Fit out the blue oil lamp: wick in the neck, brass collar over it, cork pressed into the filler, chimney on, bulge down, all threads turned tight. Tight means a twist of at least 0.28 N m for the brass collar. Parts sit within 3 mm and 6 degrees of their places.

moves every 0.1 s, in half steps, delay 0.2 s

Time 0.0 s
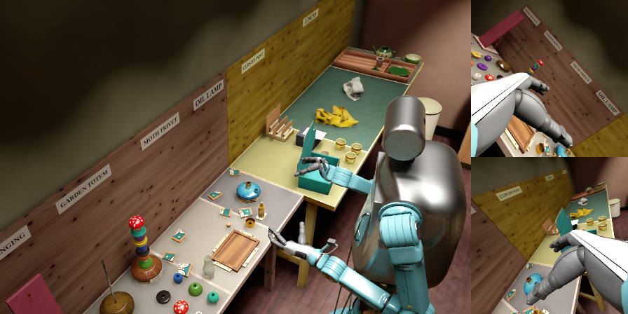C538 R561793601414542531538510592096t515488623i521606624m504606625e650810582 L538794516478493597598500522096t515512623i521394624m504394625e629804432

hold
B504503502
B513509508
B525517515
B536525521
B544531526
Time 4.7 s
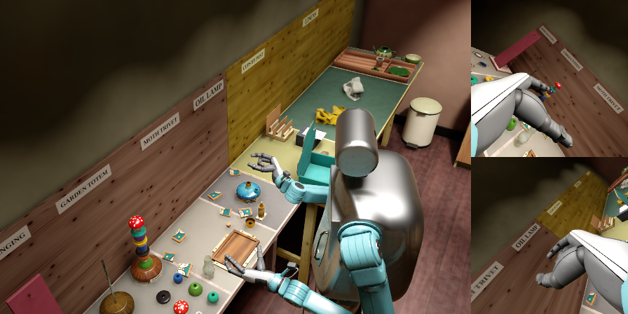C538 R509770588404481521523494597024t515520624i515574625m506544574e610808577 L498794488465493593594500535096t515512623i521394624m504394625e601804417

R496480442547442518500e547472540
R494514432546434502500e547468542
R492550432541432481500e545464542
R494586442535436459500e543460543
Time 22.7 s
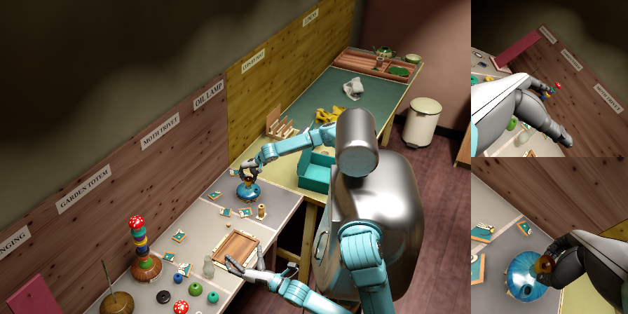C538 R507842639500600498426501567036t514521624i524572625m506572625e595768625 L498794487465493593593500535096t515512623i521394624m504394625e601804417

R500508498500608498500
R500508498500606498500e414546445
R500508498500606498500e408530445
R500508498500606500500e402516441
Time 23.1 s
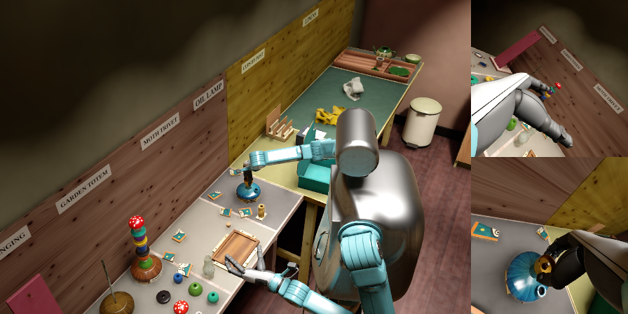C538 R507842639498600499493501600036t514521624i524572625m506572625e585781616 L498794487465493593593500536096t515512623i521394624m504394625e601804418

R500508498500606500500e396500440
R498506498500604500500
R498506498500588498500
R498506496500566498500
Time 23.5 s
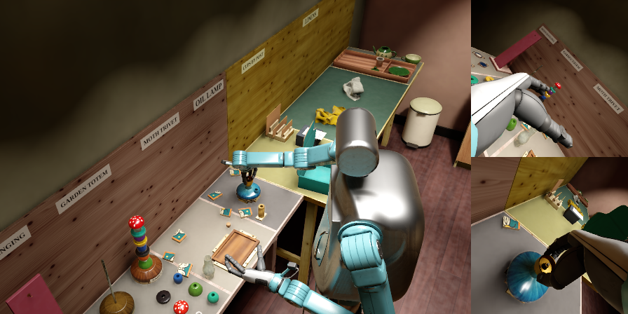C538 R507842639497600501563501577036t514521624i524572625m506572625e565785605 L498794487465493593593500536096t515512623i521394624m504394625e601804418

R500506496500536500500
hold
hold
R498502498t504532490i498483496m499484495
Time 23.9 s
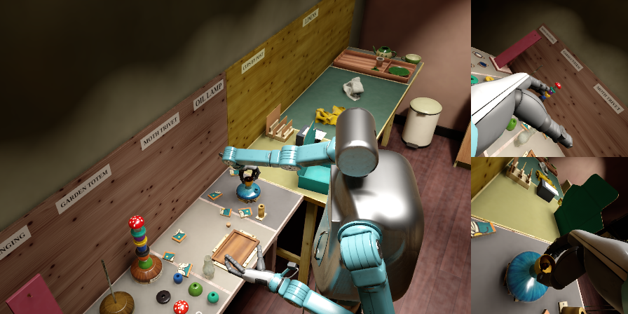C538 R507842639499600502588500547036t514521624i524572625m507572625e550778598 L498794488465493593593500536096t515512623i521394624m504394625e601804418

R498496498t501511498i499494499m500494499
Rt500499500i500501500m500501500
R500496498t499499500i500501500
Rt499499500i500502500m500502500
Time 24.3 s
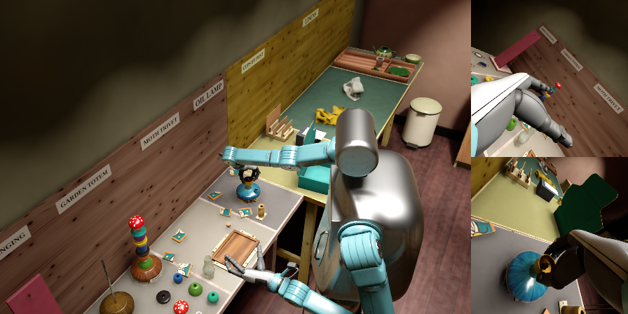C538 R507842639499600501588501547037t515520624i524572625m506573625e550778598 L498794488465493593593500535096t515512623i521394624m504394625e601804417

R500498500500494500500t499498500i500502500m500502500
R500500500500478500500t500494500i499505500m500505500
R500500500500456500500t501492500i499509500m500510500
R500500502500430500500t501494500i500507500m500508500
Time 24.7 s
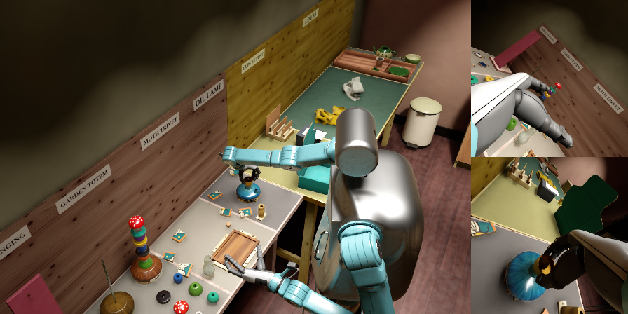C538 R507841639498600501587501550043t514518624i524576626m506576625e551778598 L498794488465493593593500535096t515512623i521394624m504394625e601804418

R500500502500410500500t501498500i500502500m500503500
R502502500500402500500m500498500e600510555
R502500498498400500500
R500500500498398500500
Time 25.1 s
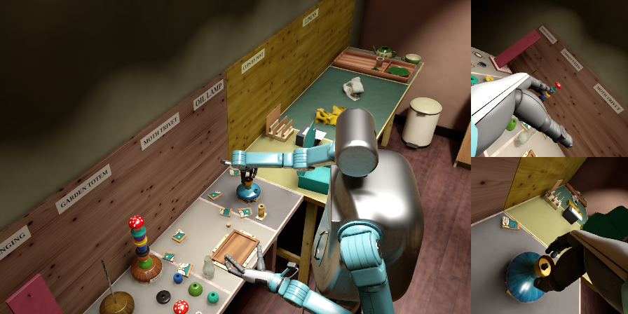C538 R507841639498600501549500587056t515512624i524582626m506584625e564785604 L498794488465493593594500535096t515512623i521394624m504394625e600804417

R498500500498398502500
R500500500498400502500
R500498502498400502500
R498498502500398502500e552434546
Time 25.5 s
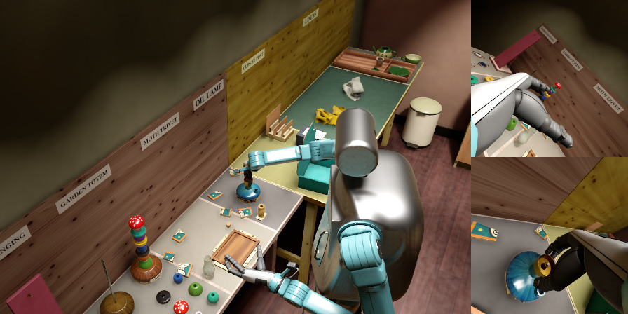C538 R507841639499600499477501597054t515512624i524581626m506581625e584781616 L498794488465493593594500535096t515512623i521394624m504394625e600804417

R498498502500400502500
R498498504498412500500
R498500504498424500500
R498498506498432502500
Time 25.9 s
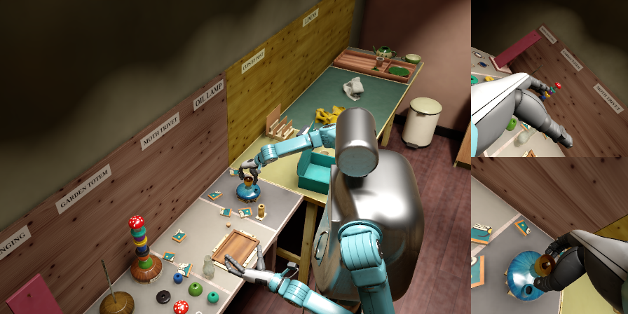C538 R507842638501600499418501558054t515512624i524581626m506581625e595769625 L498794488465493593594500535096t515512623i521394624m504394625e600804417

R500498506498438502500
R498498506500442502500
R498500502500444500500
R498500500500440500500
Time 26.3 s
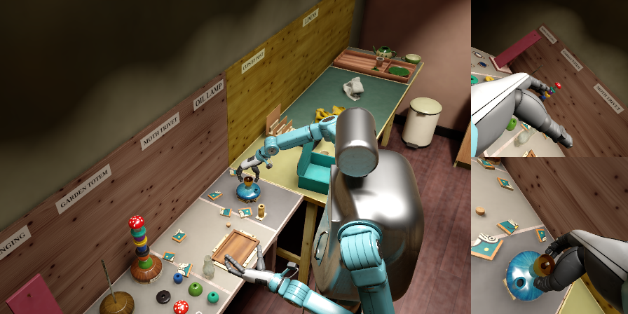C538 R507841639501600498401502514054t515512624i524581626m506581625e595762628 L498794488465493593593500535096t515512623i521394624m504394625e601804417

R498498500500432500500
R498500498500426500500
R498500498500428502500
R498500500500438502500
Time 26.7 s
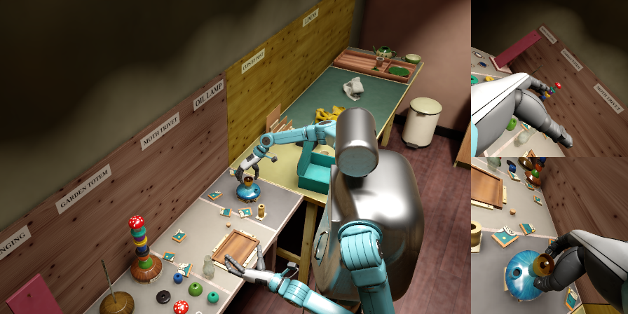C538 R507841640502600499405502469054t515512624i524581626m506581625e590766626 L498794488465493593593500535096t515512623i521394624m504394625e601804417

R498498500500460500500
hold
R502500500
hold
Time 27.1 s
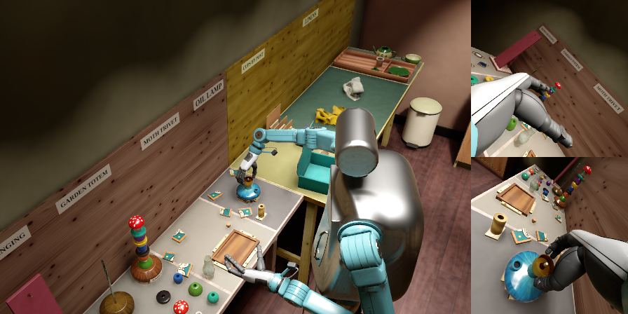C538 R506841639502600499423501437054t515512624i524581626m506581625e578770622 L498794488465493593593500536096t515512623i521394624m504394625e601804418

hold
R500502500500500500500t500505500i500496500m500495500
R500504500i500495500
Rt500505500i500495500m500495500
Rt500504500i500495500m500495500
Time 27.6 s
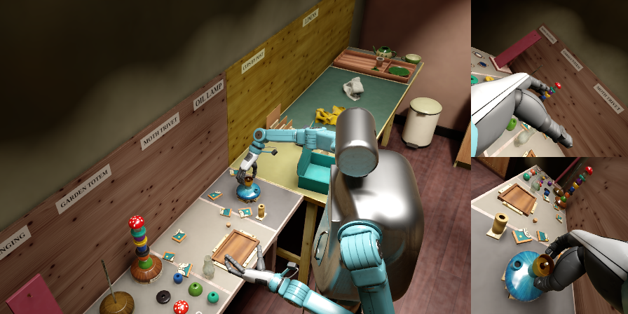C538 R507841639502600499423501437053t515513624i524581626m506581625e578770621 L498794488465493593593500535096t515512623i521394624m504394625e601804417

Rt500504500i500495500m500495500
Rt500504500i500494500m500495500
Rt500499500i500499500m500495500
Rt500508499i500495499m500496499
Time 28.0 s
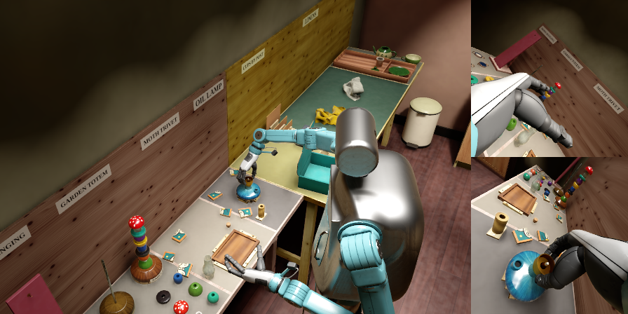C538 R507842639502600499423501437041t515518624i524575626m506574625e578770621 L498794488465493593593500535096t515512623i521394624m504394625e601804417

Rt502525494i499488497m500489496
R502500502500504500500t504540486i498480494m499483492
R502502502500522500500t504542484i497478494m499481492
R502502502500546500500t504542483i497477493m499479492e553486522
R502502502500562500500t504542483
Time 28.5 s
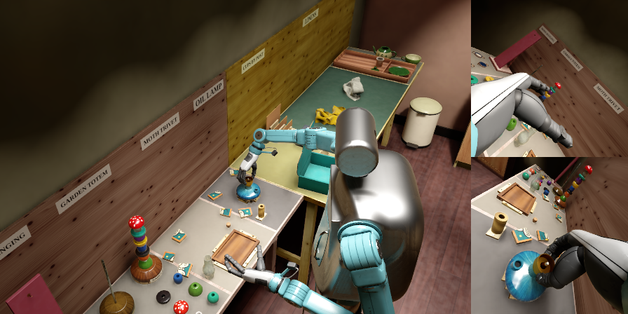C538 R507842639502600499421501439036t515521624i524572625m506571625e578770621 L498794488465493593593500535096t515512623i521394624m504394625e601804417

R502504502500572500500
R502504502500572500500
R504506500500566500500
R504506500500562500500e524486507
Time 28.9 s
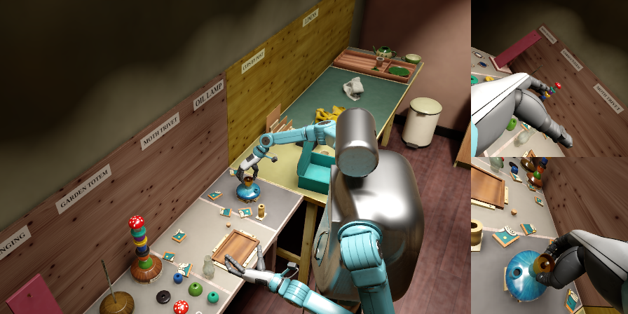C538 R507842640502600499402501480035t515521624i525572625m505571625e589766626 L498794487465493593594500535096t515512623i521394624m504394625e601804417

R502506498500558500500e520508499
R502508498500564498500e518534487
R502508498500574498500e519562473
R504506500500586500500e509576462
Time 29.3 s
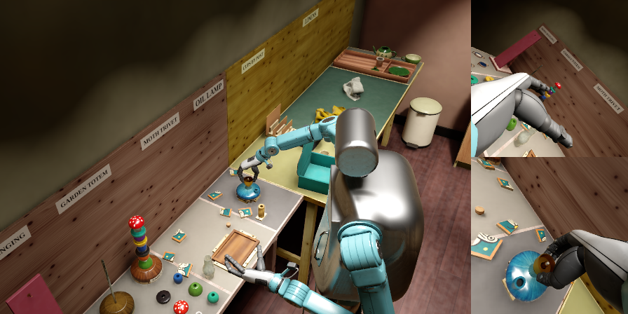C538 R507842639500600498403501523035t514521624i524572625m505571625e595763628 L498794488465493593594500535096t515512623i521394624m504394625e601804418

R504506500500596500500
R504506500500604498500
R504506500502606498500
R504506498502608498500
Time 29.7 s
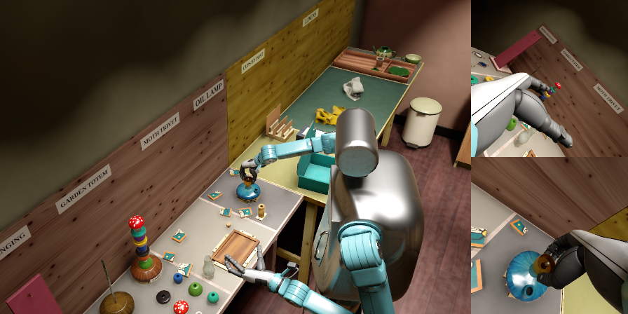C538 R507842639499600497435501576035t514521624i525572625m505571625e597776621 L498794488465493593593500536096t515512623i521394624m504394625e601804418

R502506498500608498500
R502506498498606498500e402528443
R502506496500606498500t507542483i496477493
R502506496500606496500
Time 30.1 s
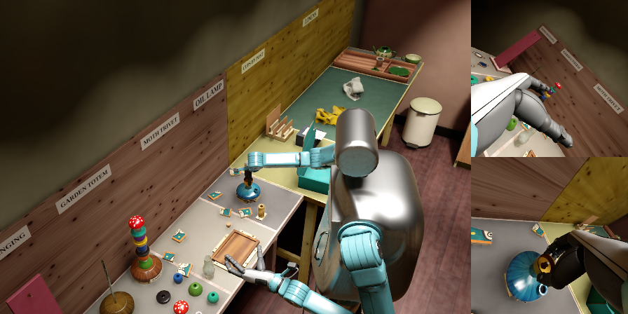C538 R507842639497600499506501600035t514521624i525572625m505571625e583788609 L498794487465493593593500536096t515512623i521394624m504394625e601804418

R500506496498608496500
R500506496498602498500
R500506496500584498500
R500506496498562498500
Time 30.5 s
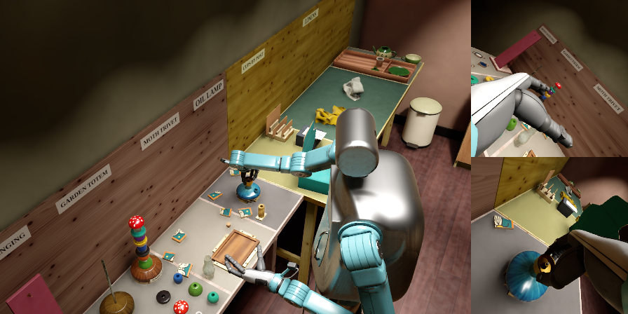C538 R507842639497600501573502568035t515521624i523572625m505571625e561787598 L498794487464493593593500536096t515512623i521394624m504394625e601804418

R500506496498534498500
hold
hold
R502504496t505541484i498477493m501480492
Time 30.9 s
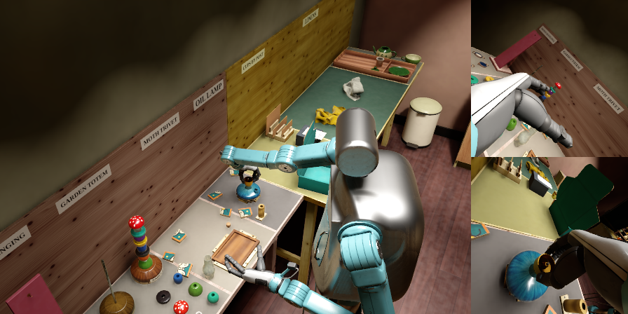C538 R507842639498600502593501537035t515521624i523572625m505571625e546776594 L498794487465493593593500536096t515512623i521394624m504394625e601804418

R502500496t502521495i499489498m501490497
R502496496t499500500i499500500m499500500
Rt499499500i499501500m499501500
Rt500499500i499502500m499502500
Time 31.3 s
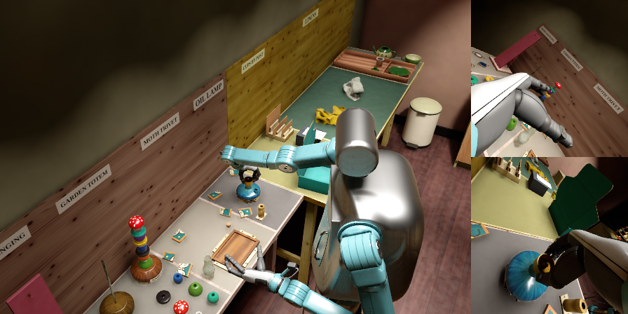C538 R507842639498600502593501537036t516520624i524573625m506571625e546777594 L498794488465493593593500535096t515512623i521394624m504394625e601804418

Rt500499500i500502500m500502500
R498498498500494500500t500498500i500503500m500503500
R500500500500478500500t500491500i500509500m501508500
R502500502500458500500t500493500i501510500m501508500
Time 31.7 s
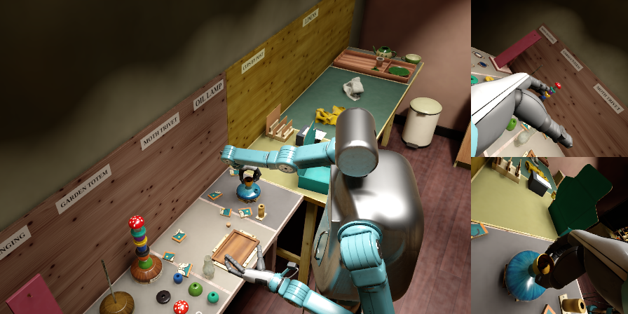C538 R507842638498600501593501537042t515518625i523576626m504574626e547777595 L498794488465493593593500535096t515512623i521394624m504394625e601804418

R502500502500432500500t500496500i501506500m501505500e575552523
R502500502500414500500i501500500m501502500
R502502500500404500500i500497500
R502500500500402500500
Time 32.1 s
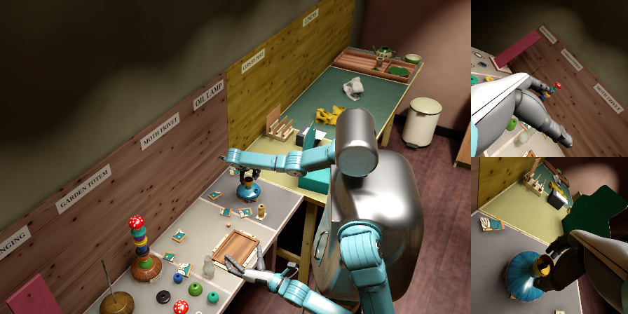C538 R507841639498600501573501569056t515511625i524585626m505581626e556785597 L498794488465493593594500535096t515512623i521394624m504394625e601804417

R500500502498402500500e598500553
R500500502498402500500
R498500502500402500500
R498498502500402502500
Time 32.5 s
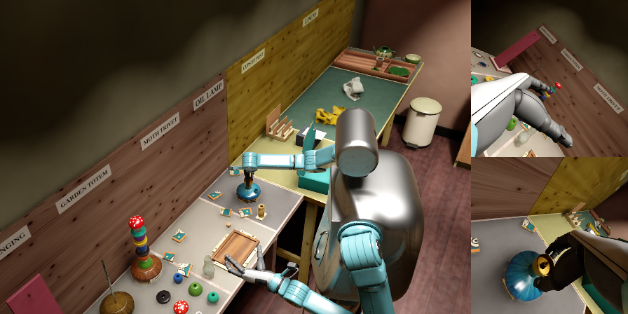C538 R508842639498600499510501599055t515512625i524582626m506581626e577790606 L498794488465493593594500535096t515512623i521394624m504394625e600804417

R498498504498402502500e568444554
R498498504498402502500
R496498504498402502500
R496498504498406500500
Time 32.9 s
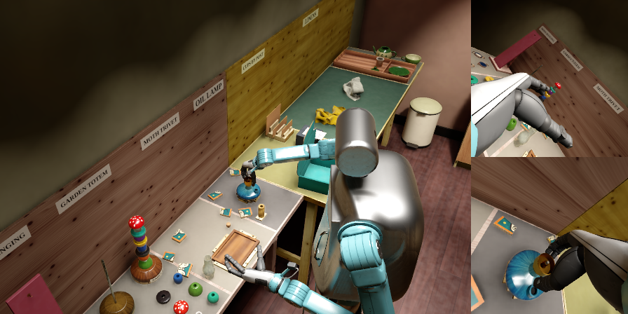C538 R508842639500600499442501582055t515512625i524582626m506581626e593782617 L498794488465493593594500535096t515512623i521394624m504394625e601804417

R496496506498422502500
R496496506500442504500
R496498506500468502500
R498498504500488500500
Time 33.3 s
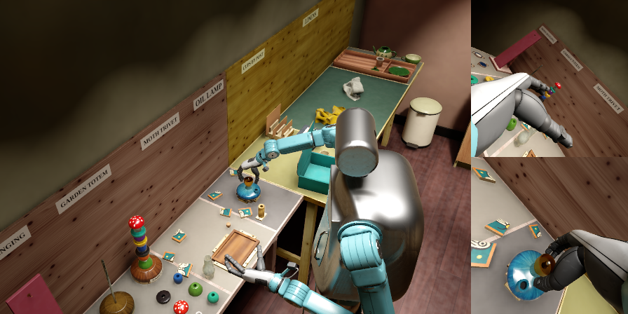C538 R507842639501600498406502533055t515512625i524582626m506581626e598769625 L498794488465493593593500535096t515512623i521394624m504394625e601804417

hold
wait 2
R498502500t500504500i500496500m500495500
hold
R500502500t500505500i500495500m500494500
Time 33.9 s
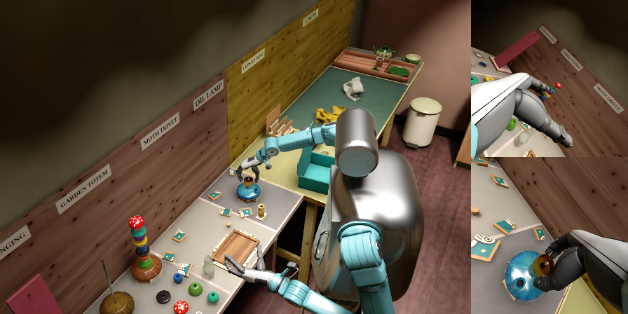C538 R507842639501600498403501523055t515512625i524582626m506581626e597767626 L498794488465493593593500535096t515512623i521394624m504394625e601804418

Rt500504500i500495500m500494500
Rt500504500i500494500m500494500
Rt500504500i500494500m500494500
Rt500504500i500494500m500499500
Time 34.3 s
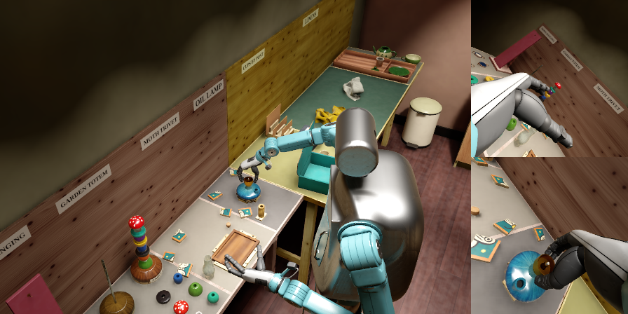C538 R507842639501600498403501524044t515516625i524577626m506575626e597768626 L498794488465493593593500535096t515512623i521394624m504394625e601804418

Rt500508499i500496499m500496498
Rt502525494i499488497m500488495
R500500500500504500500t504539486i498481494m499481492
R502502500500520500500t504542483i497478493m499479491
R502502498500542500500t504543483i497477493m499478492
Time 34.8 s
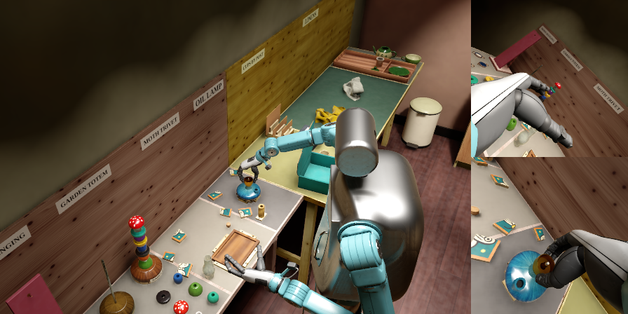C538 R507842639501600498403501524037t515520624i524572626m506571625e597768626 L498794488465493593593500535096t515512623i521394624m504394625e601804418

R502504498500570500500i497476493
R500504498500588500500
R502506498500598500500t506542483
R502506498500600500500e456562454
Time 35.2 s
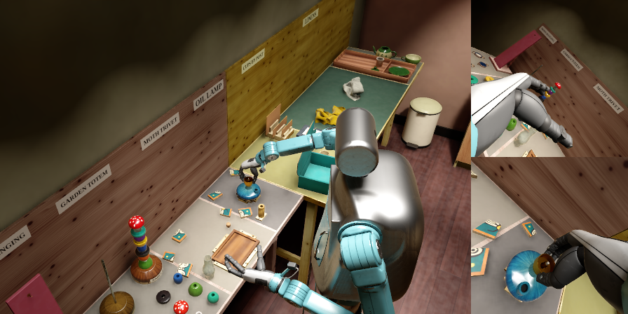C538 R507842639500600498418501557035t514521624i524572625m505571625e598772624 L498794488465493593593500535096t515512623i521394624m504394625e601804418

R500506498500598500500
R500506498500598498500
R500506496500598498500
R500506496500598498500
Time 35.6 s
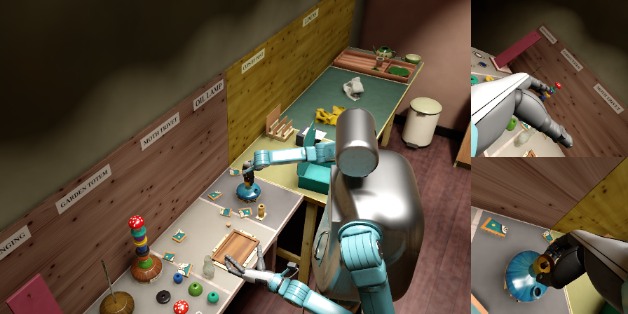C538 R507842639498600498475501597035t515520624i524572625m505570625e590784615 L498794487465493593593500536096t515512623i521394624m504394625e601804418

R498506496500598498500
R498506496500598498500
R498506496500598500500
R496506498500596500500
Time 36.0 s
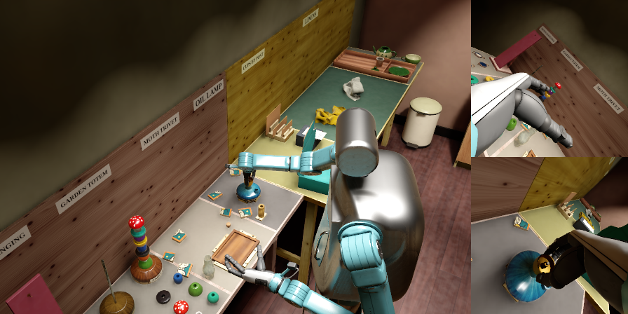C538 R508842639498600500544501590035t514520625i524571625m505570625e572790603 L498794487465493593593500536096t515512623i521394624m504394625e601804418

R496506498498580498500
R498506496498560498500
R498506496500534500500
hold
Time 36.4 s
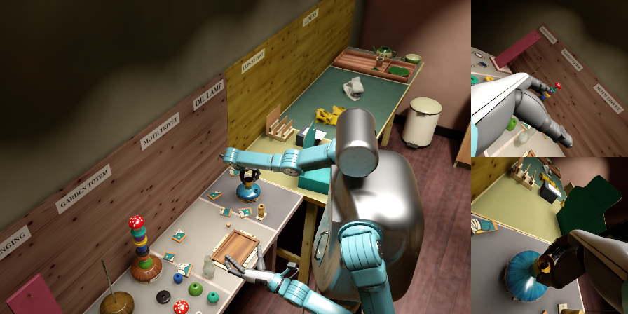C538 R507843639498600501588501547035t514521624i524572625m505570625e551782595 L498794487464493593593500536096t515512623i521394624m504394625e601804418

hold
hold
R498500498t504533489i498482495m501484494
R500496498t501512498i499494499m500494499
Rt500499500i500501500m499500500
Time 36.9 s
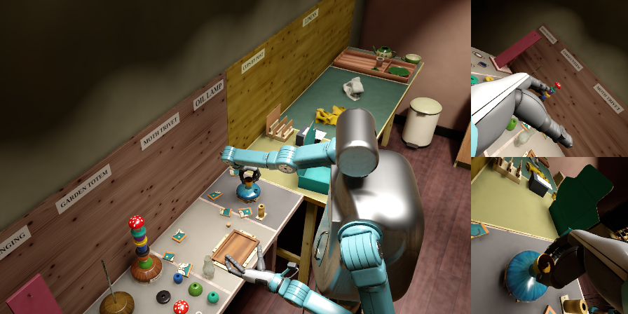C538 R507843639498600502593501538035t515521624i524572626m505570625e546777594 L498794487465493593593500535096t515512623i521394624m504394625e601804418

Rm499501500
R498498498498498500500t500499500i500502500m500502500
R498498498500494500500t500499500i500502500
R500498500500478500500t500494499i499505499m500505499
